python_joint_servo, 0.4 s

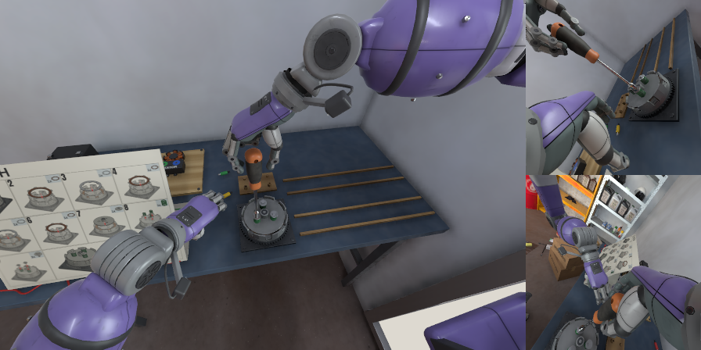R joints 127 53 -104 119 110 -50 -17, 403 -75 270, 0 -1 -100, 22 97 -1, 44, tips 15 17 125, 24 76 126, 6 76 125, -10 40 66. L joints 23 31 -33 133 17 -60 -6, 409 47 95, 42 -3 -91, -59 75 -29, 70, tips 15 -4 125, 21 -89 125, 4 -89 125, -12 -90 122. Torso joints 489. Base. Camera 132 -20 540, 65 -17 -74, -25 -97 0
right.servo_j([2.221, 0.927, -1.811, 2.080, 1.926, -0.878, -0.292])
right.gripper.move(0.044)
right.move_thumb(0.015, 0.017, 0.125)
right.move_index(0.024, 0.076, 0.126)
right.move_middle(0.006, 0.076, 0.125)
right.move_ring(-0.010, 0.040, 0.066)
left.servo_j([0.399, 0.533, -0.570, 2.314, 0.300, -1.055, -0.097])
left.gripper.move(0.070)
left.move_thumb(0.015, -0.004, 0.125)
left.move_index(0.021, -0.089, 0.125)
left.move_middle(0.004, -0.089, 0.125)
left.move_ring(-0.012, -0.090, 0.122)
torso.move(0.489)
base.move(0.000, 0.000, 0.000)

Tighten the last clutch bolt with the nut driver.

right.servo_j([2.019, 0.708, -1.599, 1.703, 2.284, -1.402, -1.266])
right.move_middle(0.006, 0.077, 0.125)
left.servo_j([0.400, 0.533, -0.570, 2.317, 0.301, -1.057, -0.096])
left.move_thumb(0.015, -0.005, 0.125)
left.move_index(0.021, -0.090, 0.125)
left.move_middle(0.004, -0.090, 0.125)
